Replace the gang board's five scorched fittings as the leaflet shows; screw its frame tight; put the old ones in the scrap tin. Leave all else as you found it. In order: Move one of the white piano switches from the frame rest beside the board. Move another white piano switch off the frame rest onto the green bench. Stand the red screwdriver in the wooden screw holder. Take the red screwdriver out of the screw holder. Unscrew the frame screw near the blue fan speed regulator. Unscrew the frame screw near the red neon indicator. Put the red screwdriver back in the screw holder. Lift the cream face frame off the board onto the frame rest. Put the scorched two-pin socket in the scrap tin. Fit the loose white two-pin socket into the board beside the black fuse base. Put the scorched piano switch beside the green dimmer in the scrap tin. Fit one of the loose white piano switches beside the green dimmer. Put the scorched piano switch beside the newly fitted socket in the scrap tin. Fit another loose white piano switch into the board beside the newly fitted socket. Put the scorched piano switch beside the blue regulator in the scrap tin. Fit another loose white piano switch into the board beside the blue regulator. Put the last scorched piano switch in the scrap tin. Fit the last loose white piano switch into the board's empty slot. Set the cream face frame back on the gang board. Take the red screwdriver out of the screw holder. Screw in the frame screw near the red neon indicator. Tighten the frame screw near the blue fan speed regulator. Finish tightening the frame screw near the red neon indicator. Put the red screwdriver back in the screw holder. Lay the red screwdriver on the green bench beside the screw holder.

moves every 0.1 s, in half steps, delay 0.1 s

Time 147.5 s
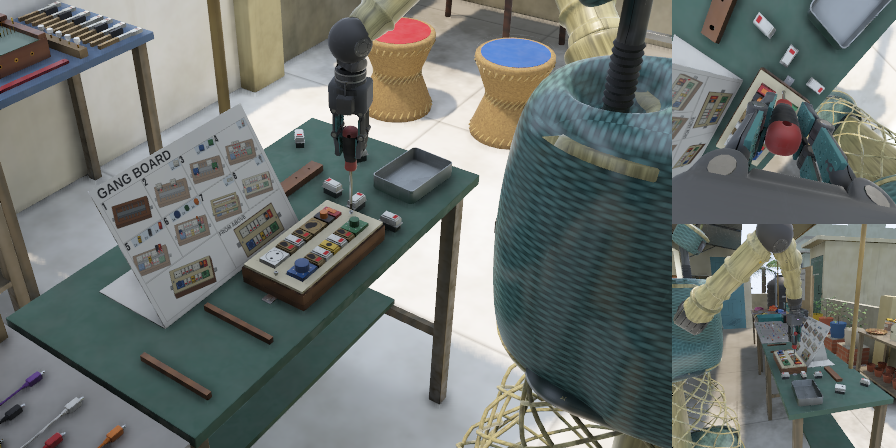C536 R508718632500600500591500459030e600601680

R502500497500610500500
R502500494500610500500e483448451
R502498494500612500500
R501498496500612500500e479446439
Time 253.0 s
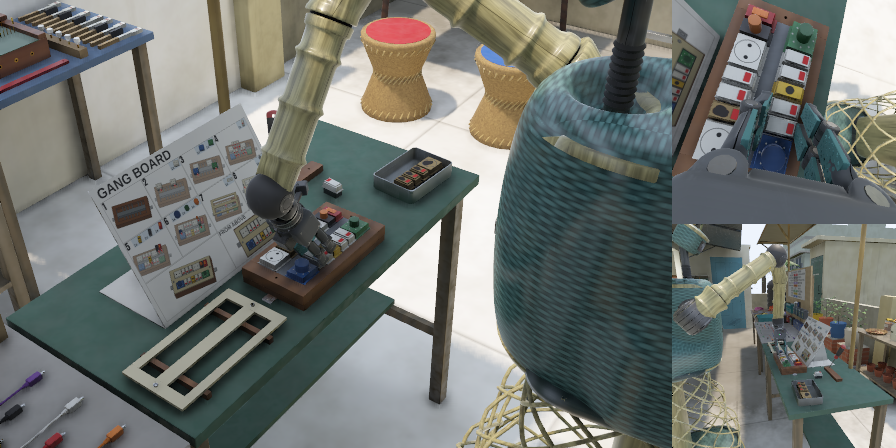C536 R488754590531585543580500440041e521605609

R500524497
R498524499
hold
hold
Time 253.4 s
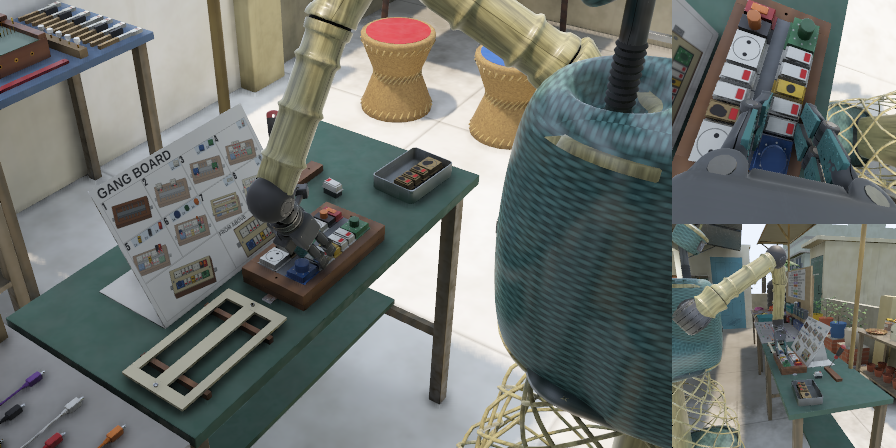C536 R488755589531585543580501440041e520607608

R500510500
R498500499
R498496499
hold
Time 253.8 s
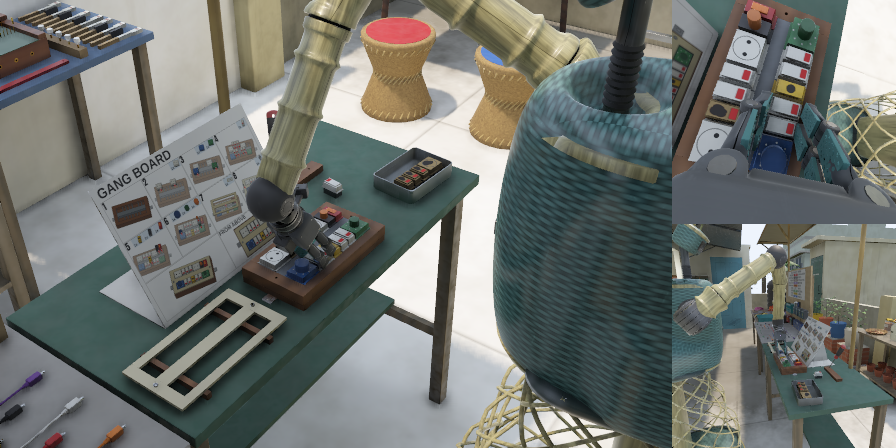C536 R488755590531585543580500440041e520606608

hold
R498496499500500500515
hold
hold
hold
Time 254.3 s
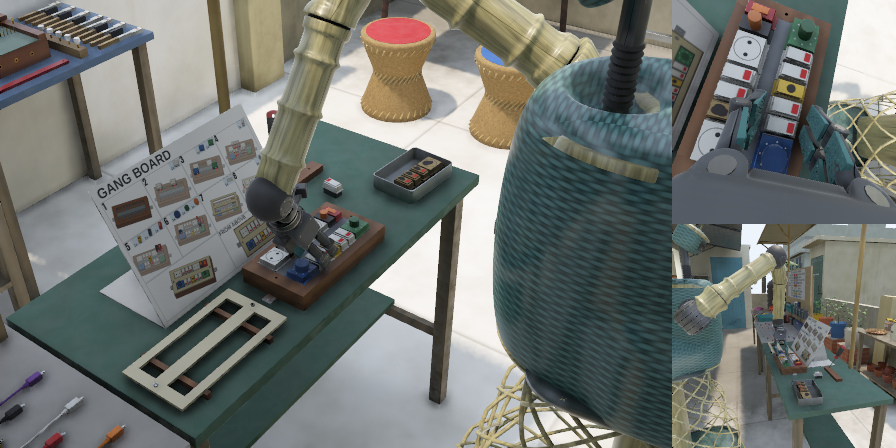C536 R488755589531585543580500440056e520606608

hold
hold
R500476500e512488511
R495456504
R478456517
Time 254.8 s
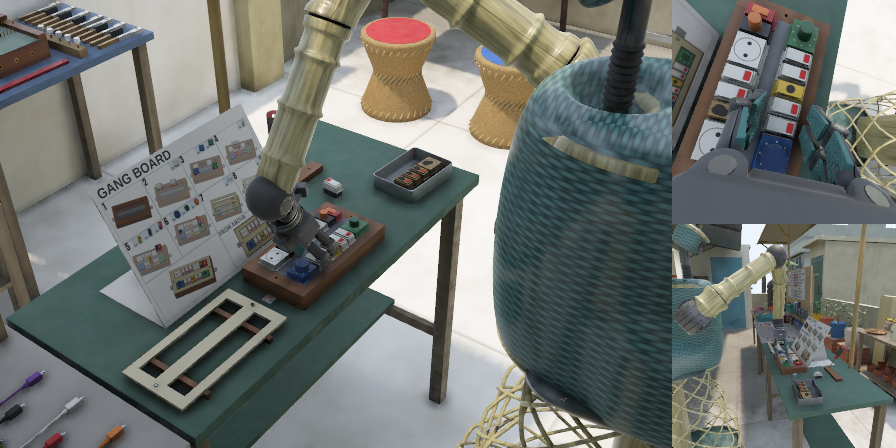C536 R488753589532585543580500440056e521605609

R461470531
R448486539
R448500539e492522521
R459518530
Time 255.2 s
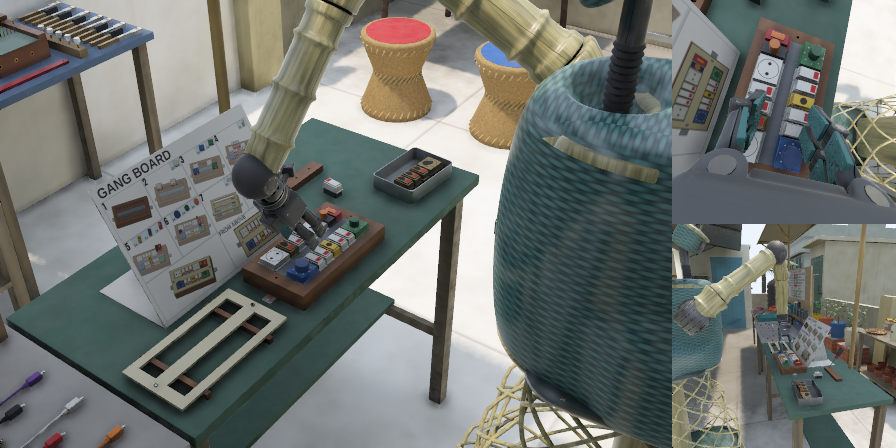C536 R480746595532585542580500440056e524603613

R471532524
R484540513500500500500
R496542502
R501528498
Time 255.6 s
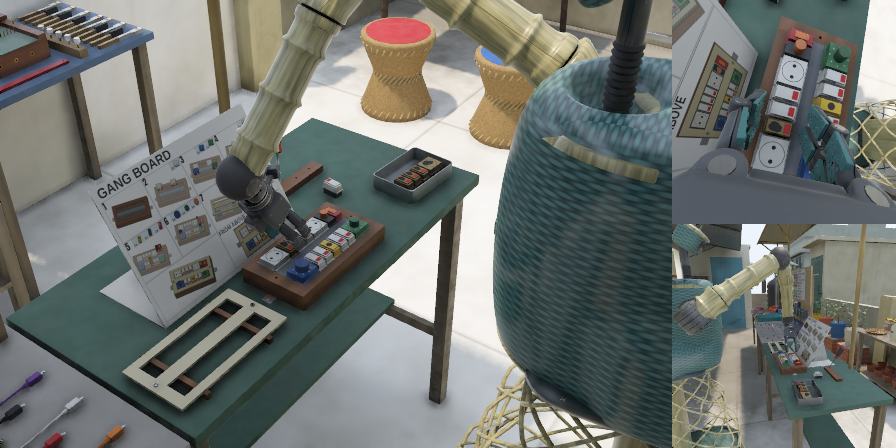C536 R474752601532585542580500440056e520610615

hold
hold
R500498500500500500460
R500500500500500500460
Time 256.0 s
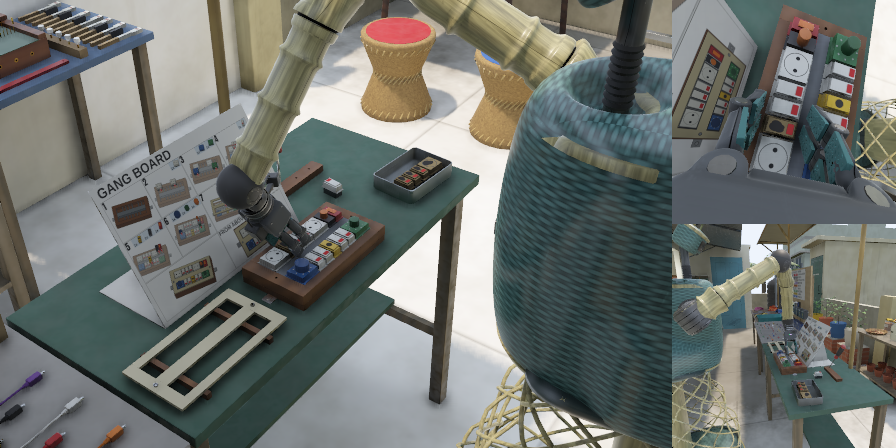C536 R474756600532585542580500440056e519612614

R500500500500500500460
R500500500500500500460
R500500500502500501490
R500500500502500501490
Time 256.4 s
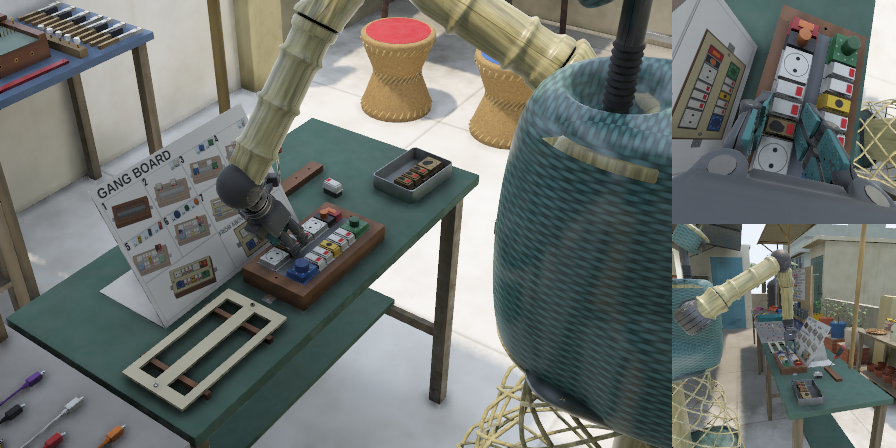C536 R474756601532585542580500440041e519612614

R500500500500500500490
hold
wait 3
R500476500e511486505
R500452500e521470508
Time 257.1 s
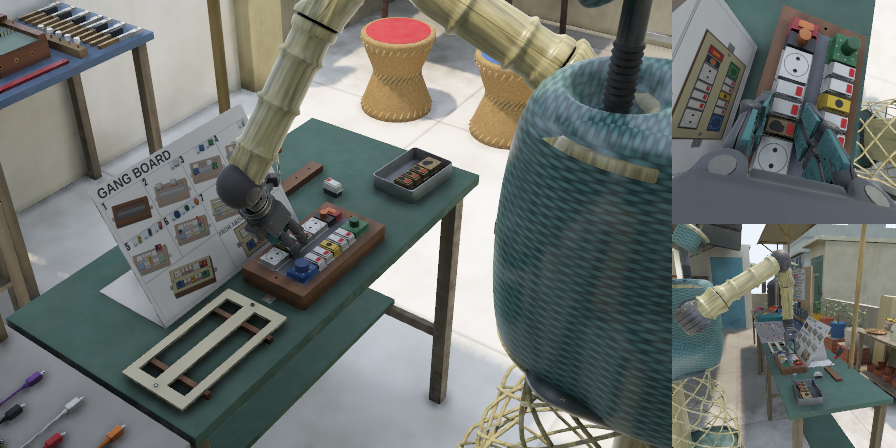C536 R474756601532585542580500440040e519612614

R502434501e529458508
R505442503500502503500e527462507
R510452514499508504500e533464519
R520460527497516505500
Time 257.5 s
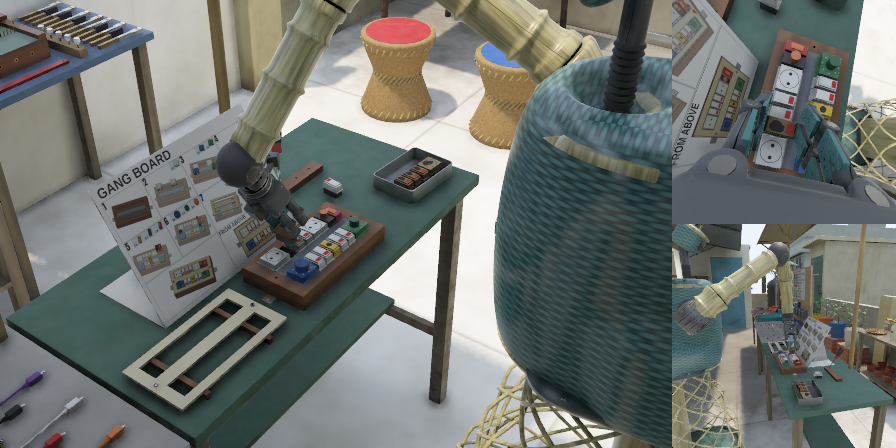C536 R474743601531585542579501439040e524604616

R537472545494528508500
R549486562495538511500
R556498569495542511500e557480575
R560504571493544510500
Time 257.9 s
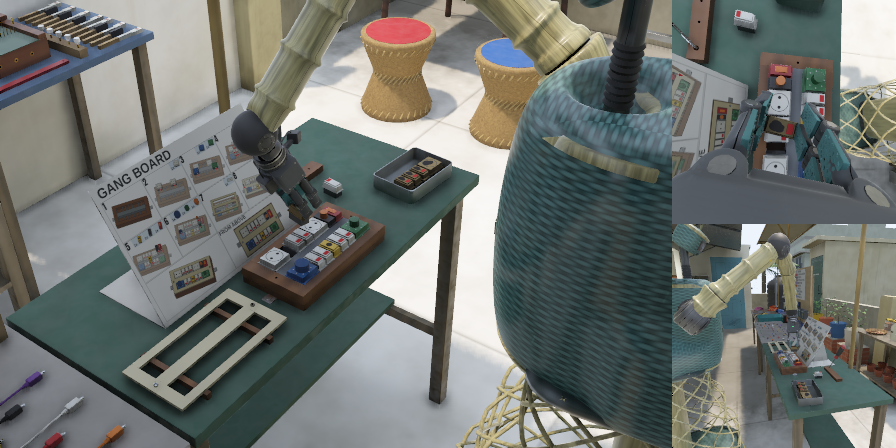C536 R483738612533589531563504422040e534597626

R560508571494546508500
R558508570494546508500
R558506570494546505500e563500574
R557506572493546503500e565504575
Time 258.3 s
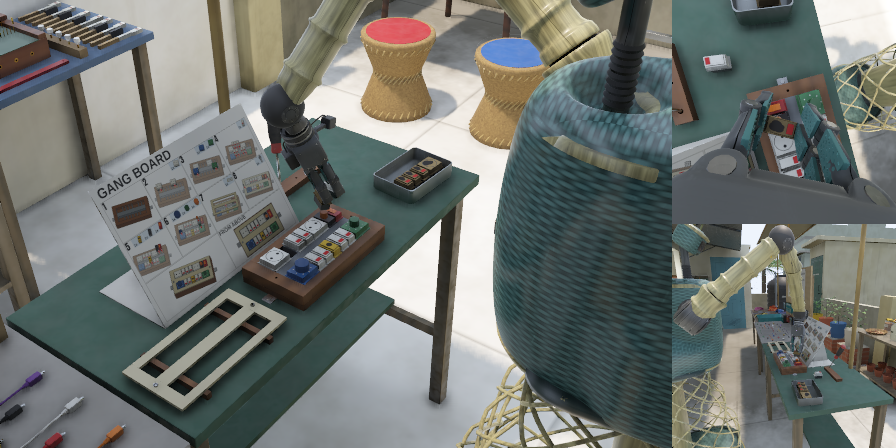C536 R496740628535592515533503406040e547594641

R559508573496546499500e562508568
R559508573497546498500
R558506570495548497500
R558506570496548495500
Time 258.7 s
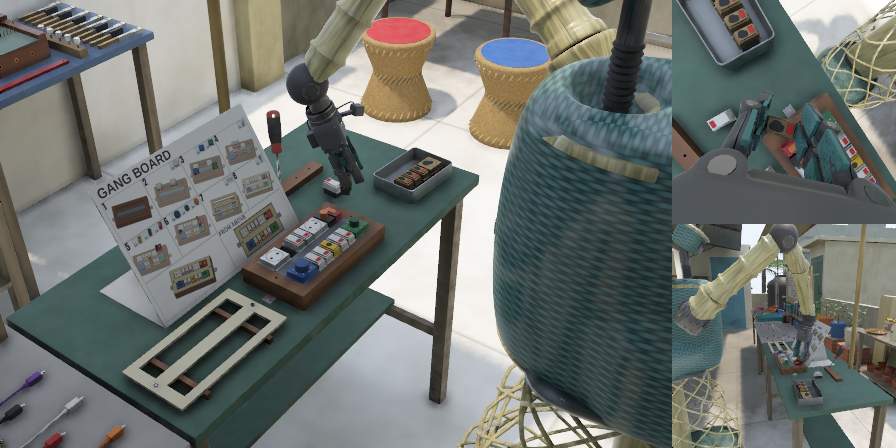C536 R509742644537593498498499400040e562596657

R559508573496546492500e561514553
R557508572497544490500e561518553
R557506572496544488500e557520548
R558506570496544488500e552518541
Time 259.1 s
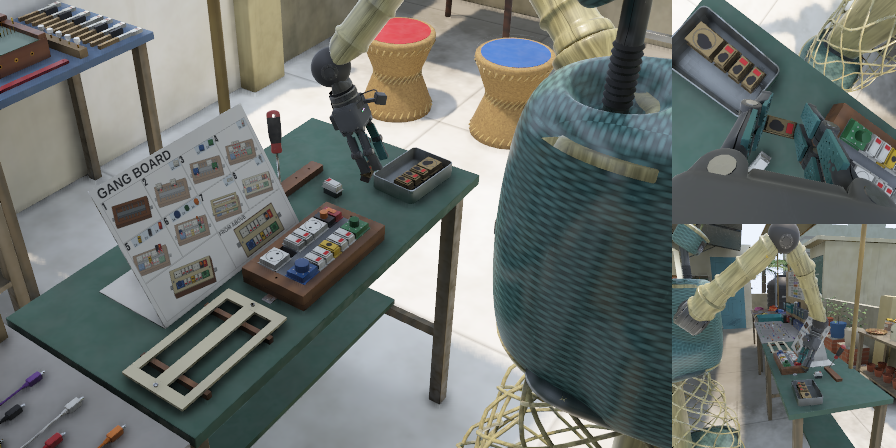C536 R522744659539590481463496407040e576599669

R555508568498542486500e545520537
R549512562498538486500
R535520544498526489500
R522524525500514493500
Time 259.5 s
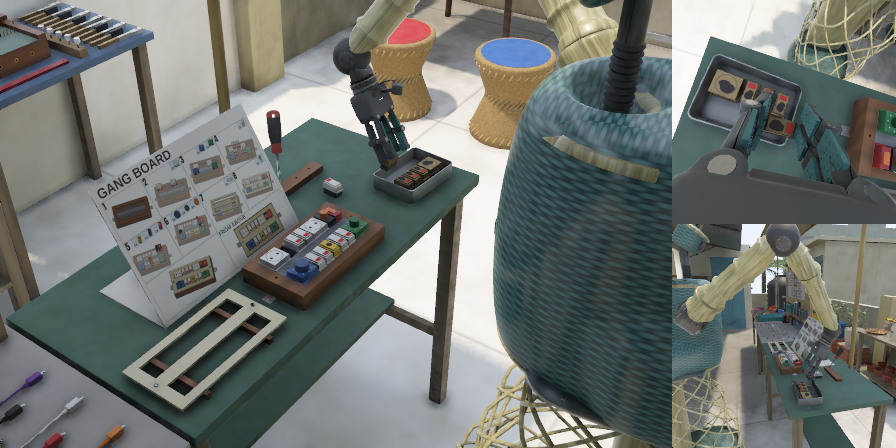C536 R533746674539586467437499422040e586603677

R509516509501506496500
hold
hold
R500514497
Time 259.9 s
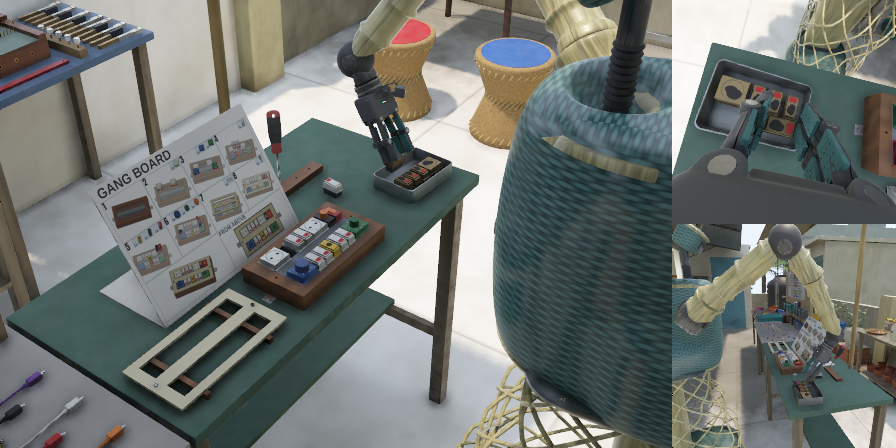C536 R535749676540585465434500425040e586606679

R500530497
R500536500
R500534500
R500532500e490524510
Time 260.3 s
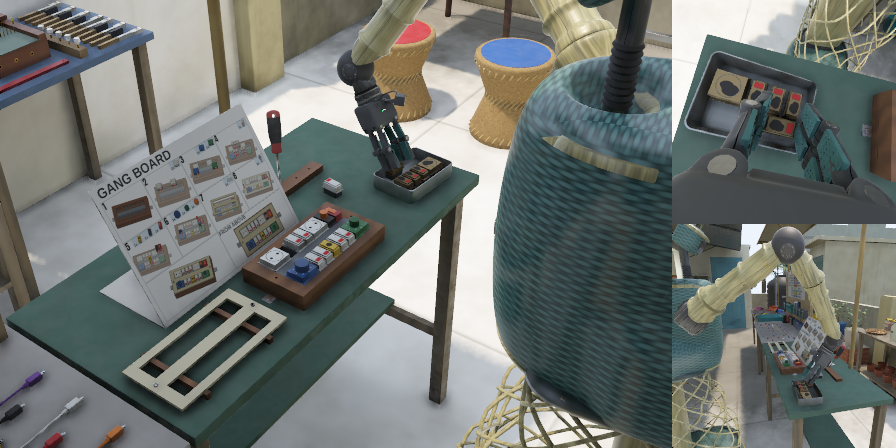C536 R535755676540585465434500425040e583609680

R500530497
R500520497
hold
hold
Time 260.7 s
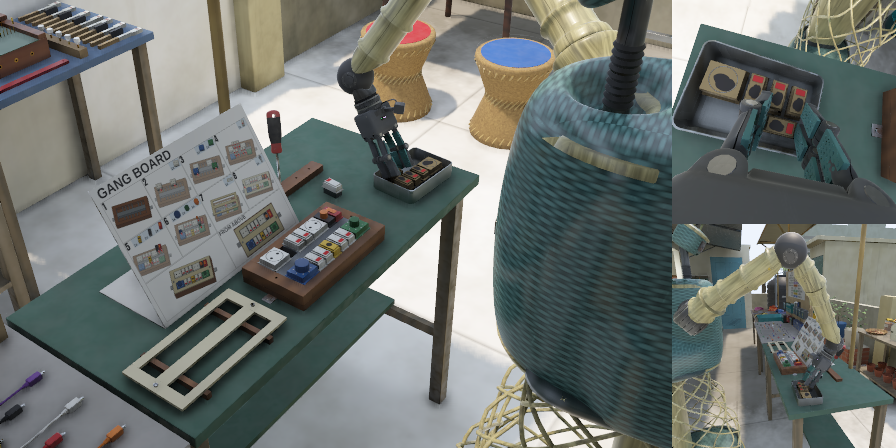C536 R535759676540585465434500425040e581613682

R501506498502500501510
hold
hold
hold
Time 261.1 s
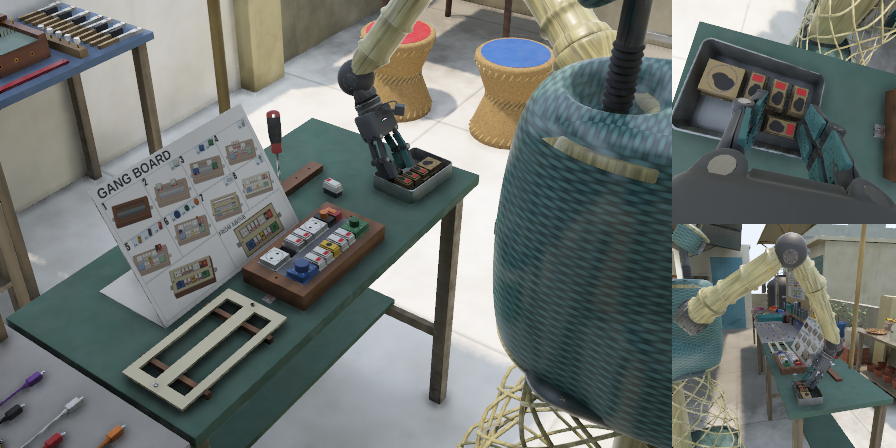C536 R535760676540585465434500425051e581613682

hold
hold
hold
R498474499
R497448498499496502507
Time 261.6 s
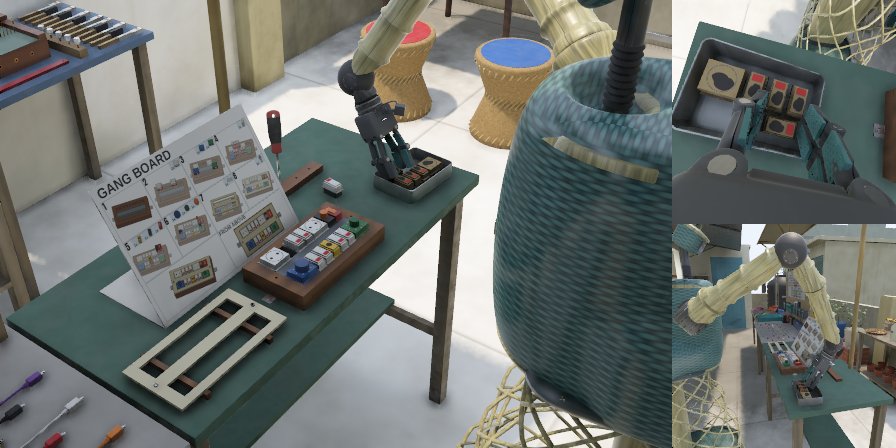C536 R535760676540585465434500425051e581613682

R480444493501478508500
R465456490504458515500e498468479
R451474490506442516500e480476476
R445486488507436515500e464482472
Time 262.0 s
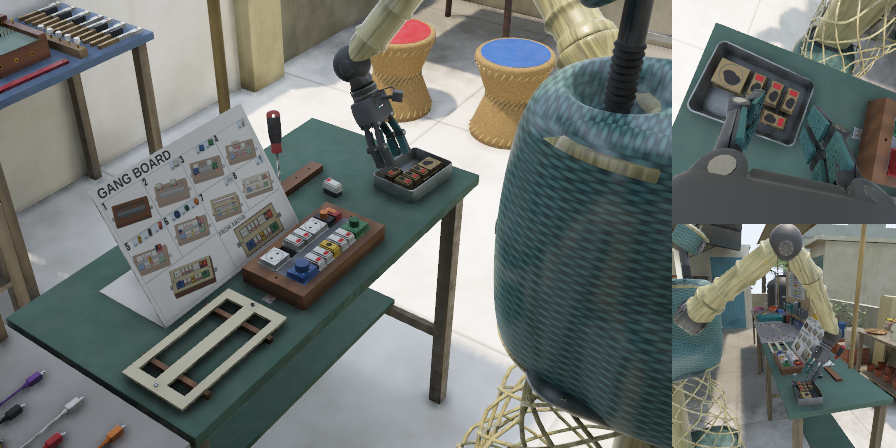C536 R531750675539588473447498415058e583606678

R443494487506432512500e454486468
R443494487506432509500e449488464
R445496488505432503500e446490462
R445496488507432500500e444492458
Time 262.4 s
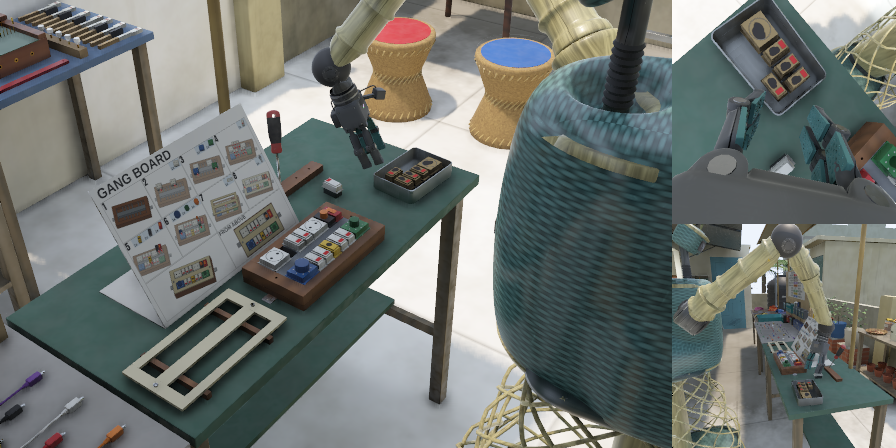C536 R519748673539592497495499400058e574602671

R445496488508432496500e441494456
R445494488509432491500e439498455
R445496488508434486500
R449502489509440484500
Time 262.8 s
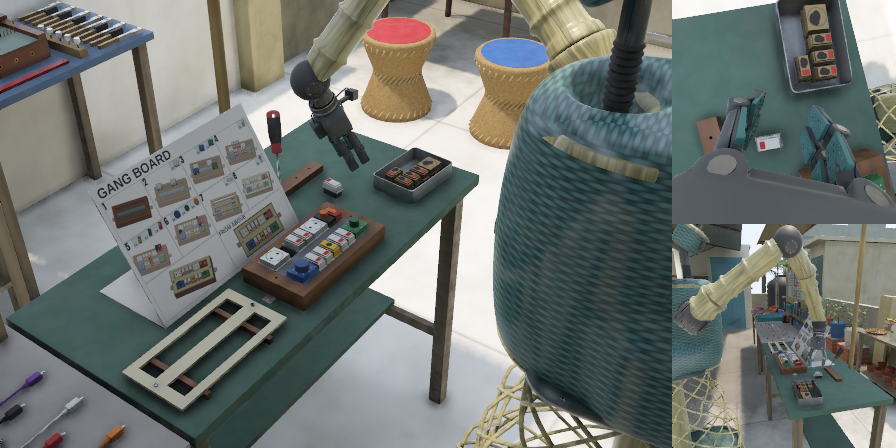C536 R507747670537590522545503411058e561601662

R461512492506456487500
R477520494503472492500
R492516497
R500506500501496498500
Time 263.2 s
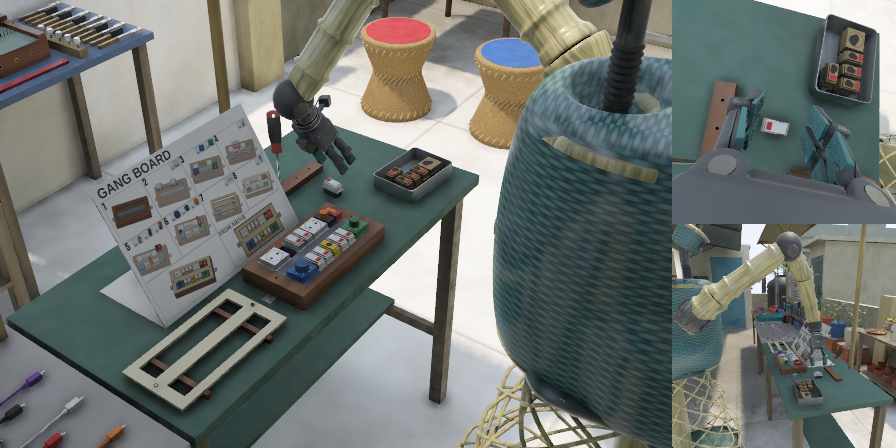C536 R499749668536585538573500431058e550604654

hold
hold
R500514500e497512508
R499528502499502502500
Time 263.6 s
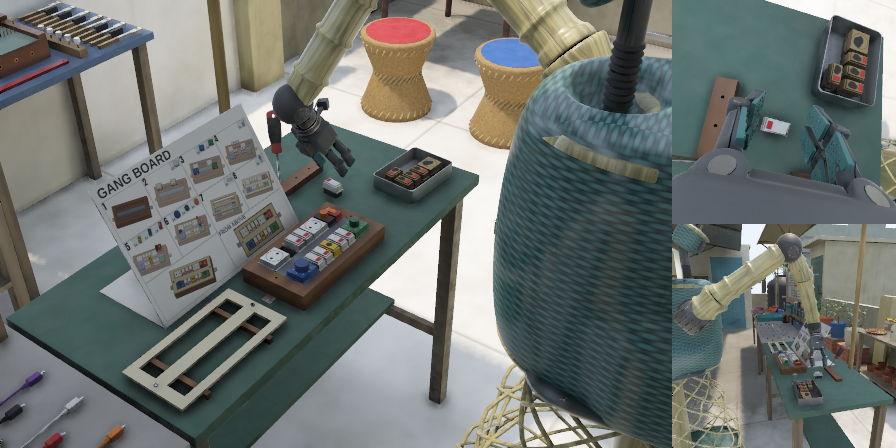C536 R498750668536585539574500433058e548604653

R499536502
R500536500
R500534500
R500530500
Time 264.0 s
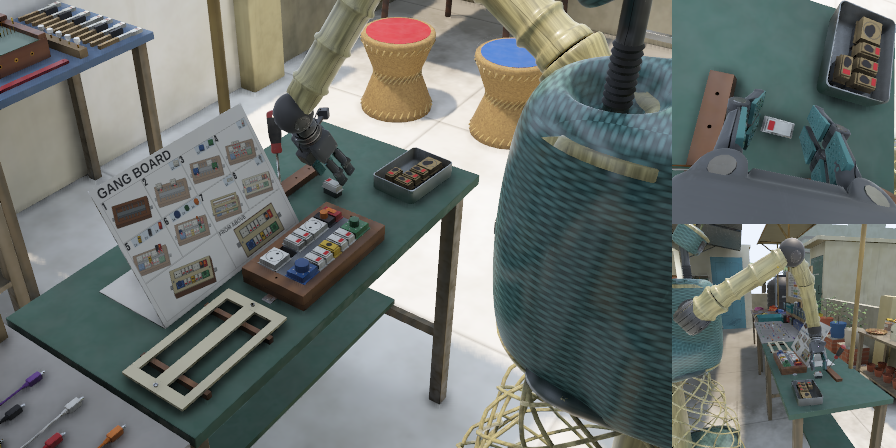C536 R498757669536585538574500432058e546609654

R498518499
hold
hold
R501498498502500501460
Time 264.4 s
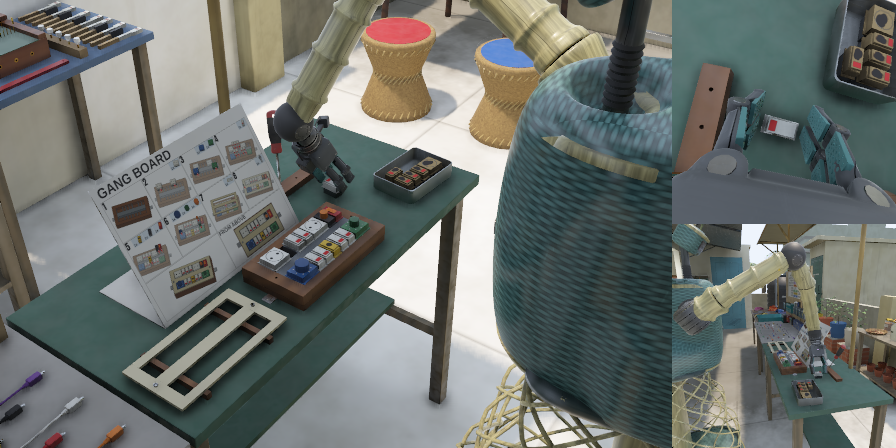C536 R498761669536585539573500432058e543612654

R500500500500500500460
R500500500500500500460
R500500500500500500460
hold
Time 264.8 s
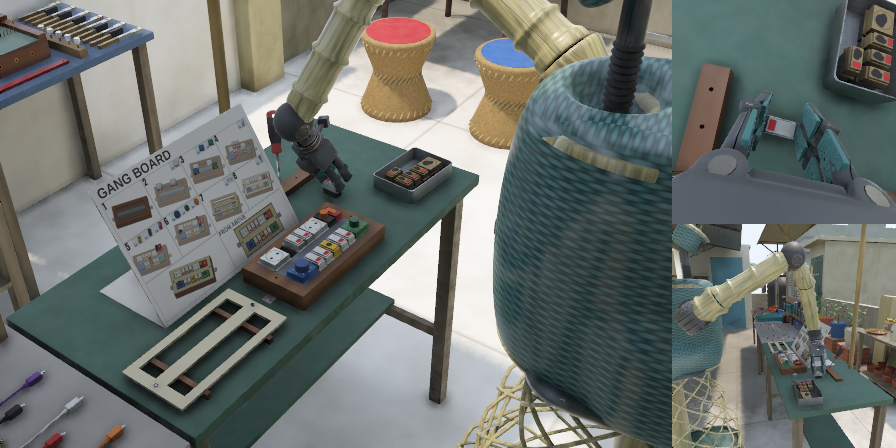C536 R498761669535585539573500432041e543611654

hold
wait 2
R500474497500502503500e517484504
R497450490501508506500e530466502
R491444474502526518500e532458496
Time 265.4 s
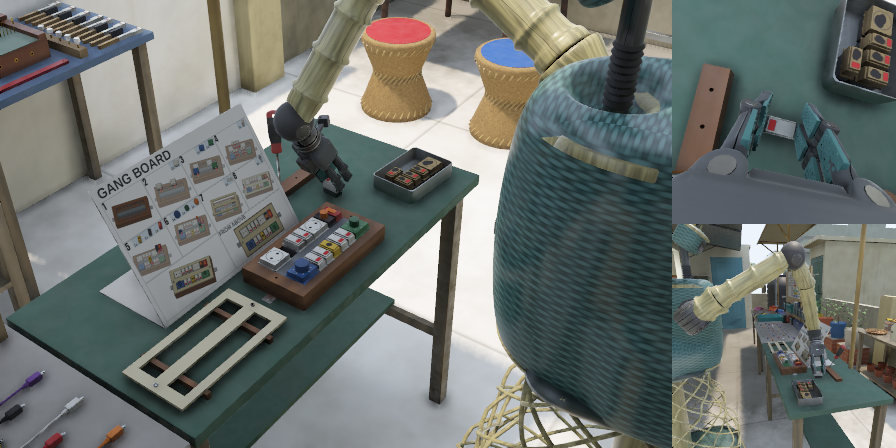C536 R498760669535585539573501432040e544610654

R487458456502546528500e529460491
R482468448501556533500e524464490
R481476447500560534500e521468491
R481478447499562533500e521470491
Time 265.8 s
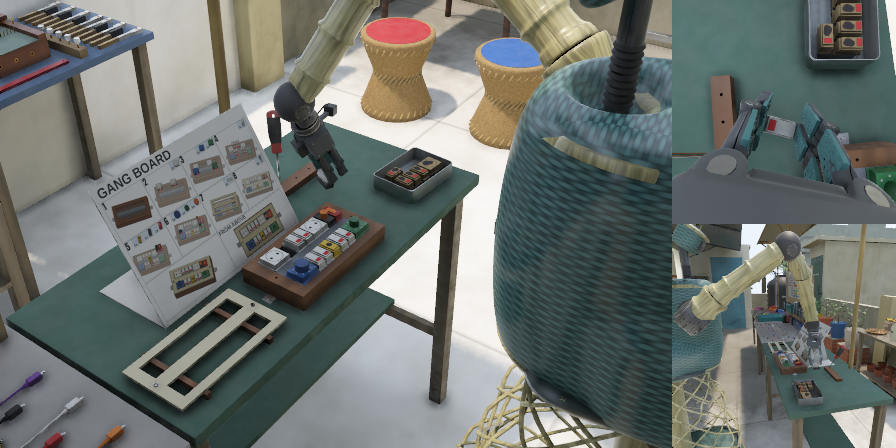C536 R495750661529591531549514414040e551601652

R479480446495562531500
R479482446492564529500
R481482447492564526500
R482484446491564523500e515478489
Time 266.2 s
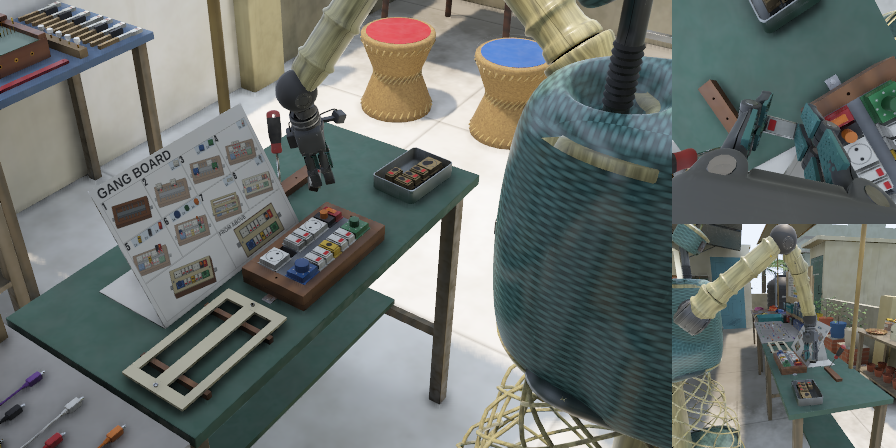C536 R491745649518597517500518402040e554595649

R480484445489566522500e514480490
R482486446486566520500
R481488447485566518500
R481490447482566515500
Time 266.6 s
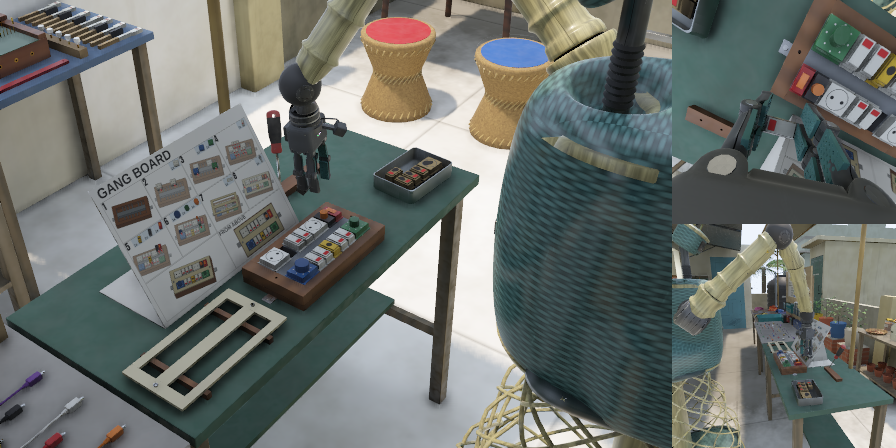C536 R487742637507600504451507413040e557590646

R482494446482566512500
R482496446479566509500e506496502
R479496446477564508500e508502510
R481496447474564506500
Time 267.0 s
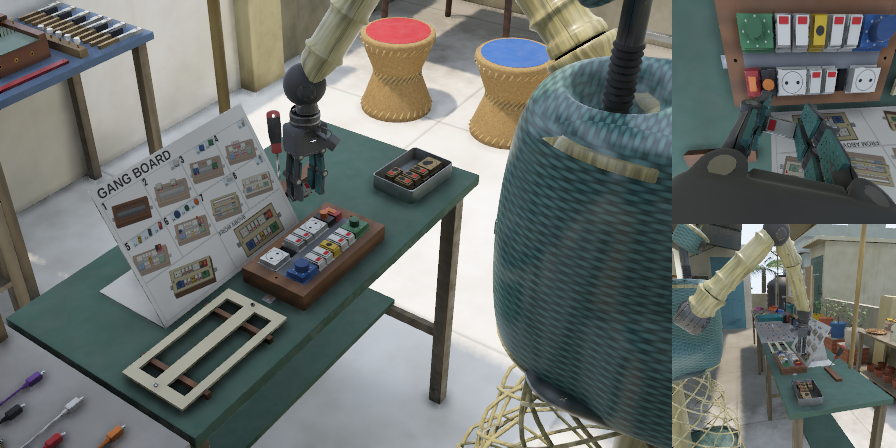C536 R482741626495599490415491448040e557587643

R481500447473564503500
R480500445472564502500
R480500445471562499500
R481502447468562497500
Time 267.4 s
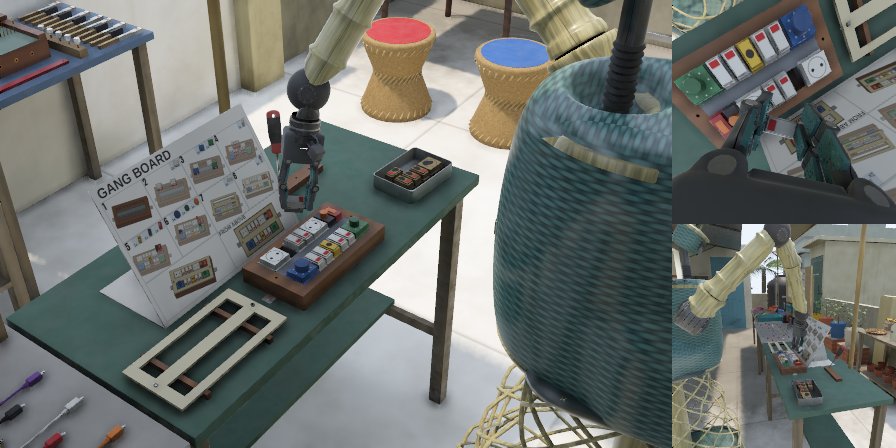C536 R478740614484596476402482496040e557588644

R481504447465560495500
R482506448464558492500
R483510451467552491500
R488522465476536495500
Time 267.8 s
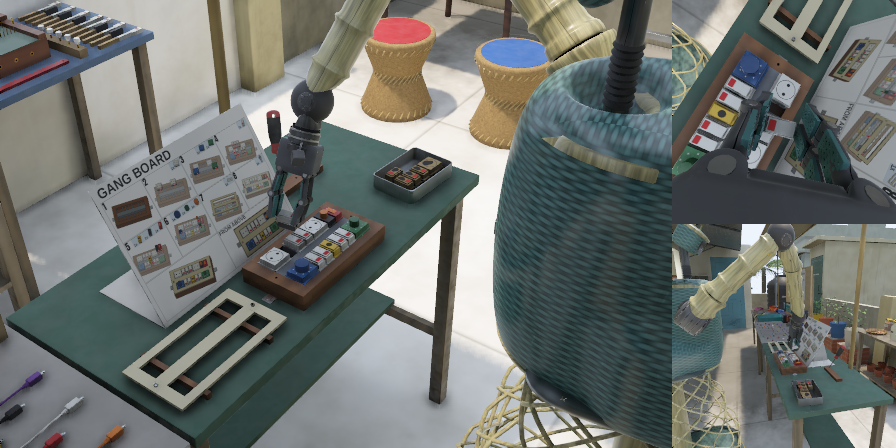C536 R473741603473589463411491544040e556593650

R494530481487520498500
R497522493493508500500
hold
hold
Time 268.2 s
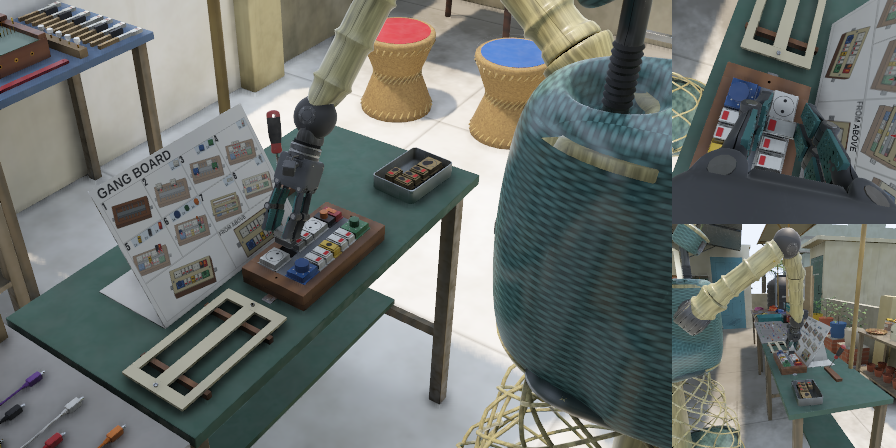C536 R472746598468585458420500560040e554601656

hold
R502516501
R502530504
R502534504
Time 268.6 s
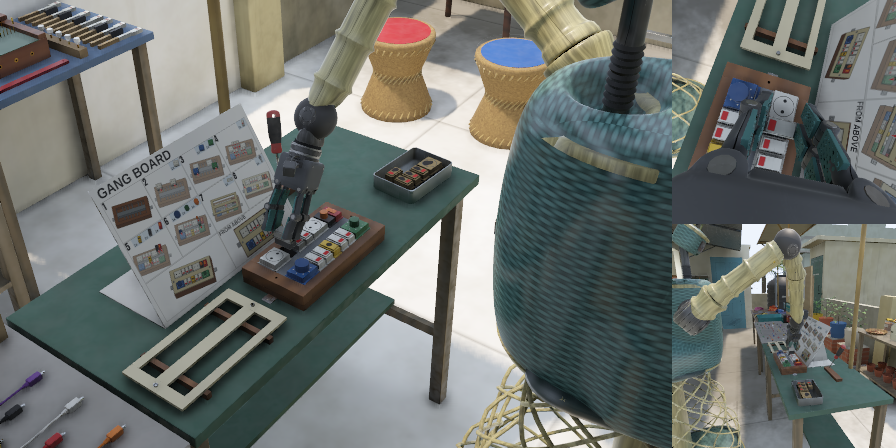C536 R472747598468585458420500560040e554602656

R502528501
R500526500
R500526500
R500528500
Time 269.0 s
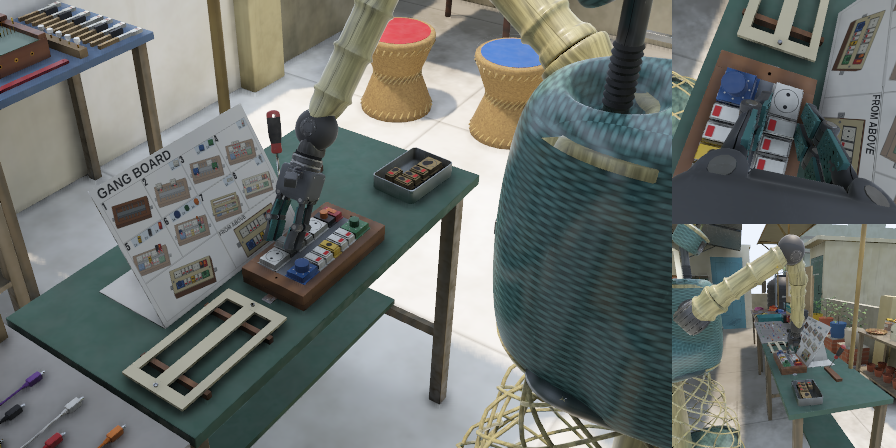C536 R472754599468585458420500560040e551607659

R501524498
R501522498
hold
hold
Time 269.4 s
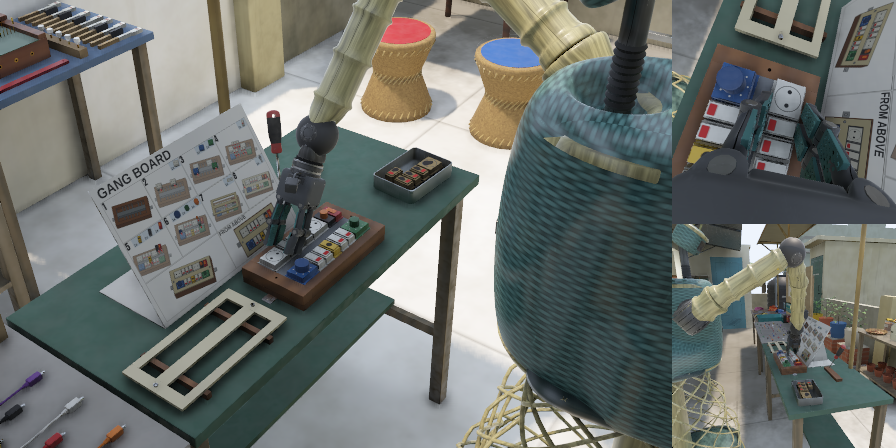C536 R472756599468585458420499560040e550609659

R500508500
R500498500
R500496500
hold
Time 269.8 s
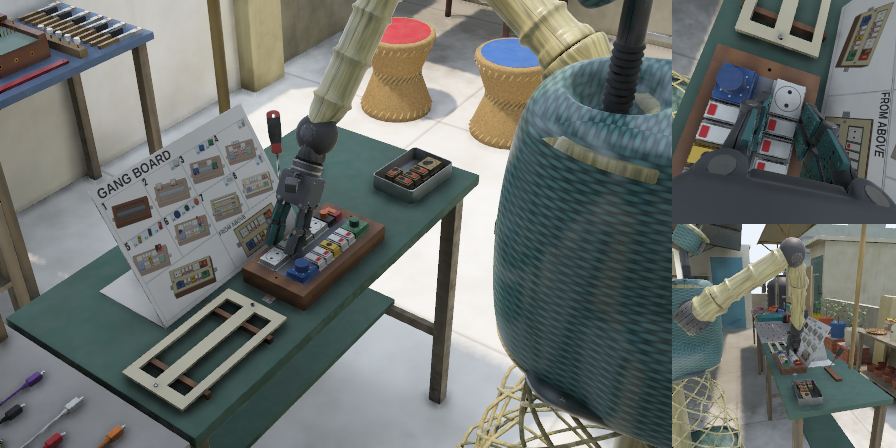C536 R472756599468585458420500560040e550609659

hold
R500496500498500499515
hold
hold
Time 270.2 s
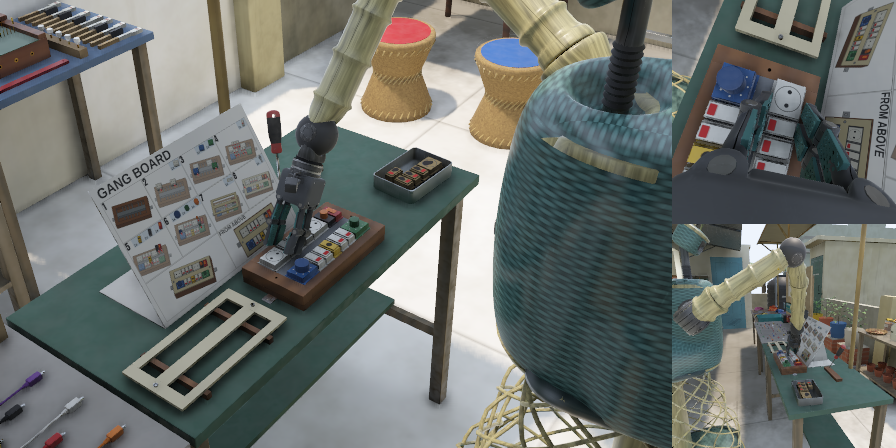C536 R472756599468585458420500560044e550609659

hold
hold
hold
hold
R498476496503496502500e509480491
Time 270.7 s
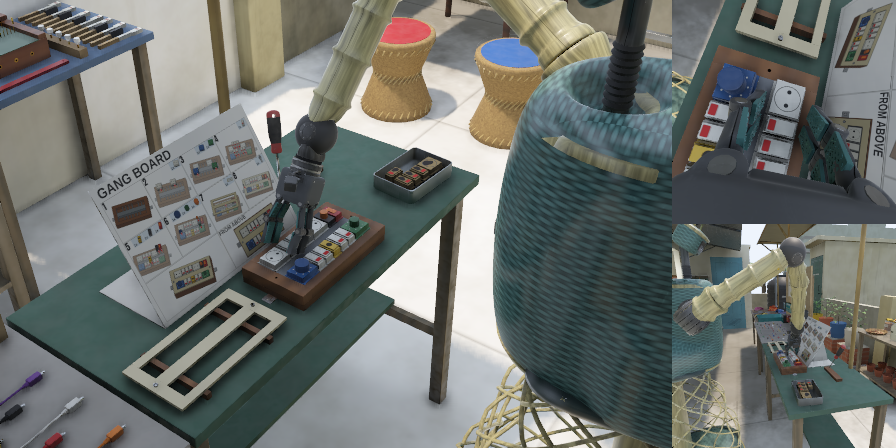C536 R472756599468585457420500560056e551609659

R496454492507490505480e513460478
R485458482516472509500e496456458
R475478473524454514500
R467492467529444518500
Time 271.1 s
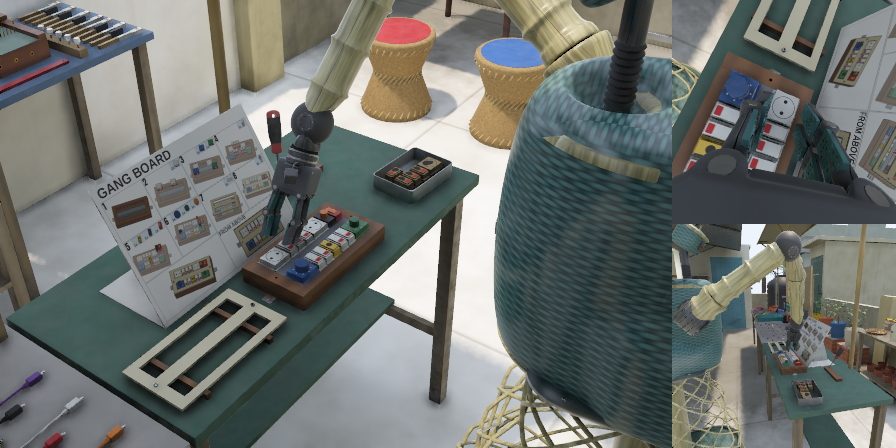C536 R470748596470587460412491547035e551603655

R468500465528440520500
R470500466526440518500
R470502466527440517500
R470504466527438514500
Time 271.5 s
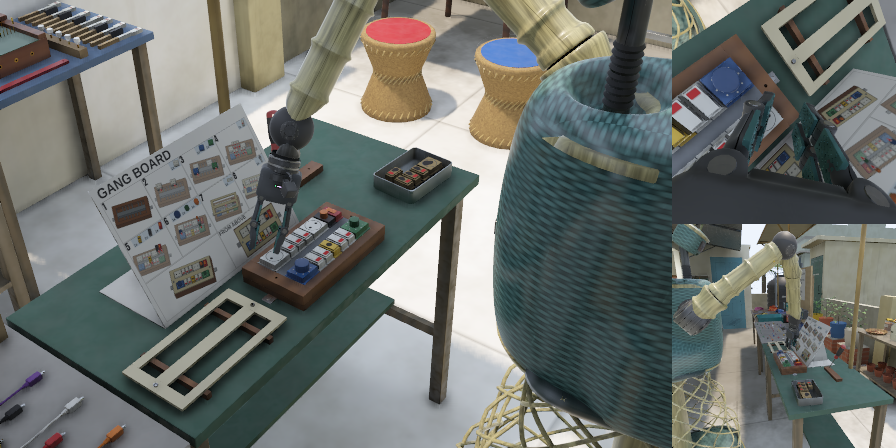C536 R463748589475591466404473501036e543600642

R468504465525438513500
R469504468524438514500e469510464
R469504468522436513500
R470504466522436511500
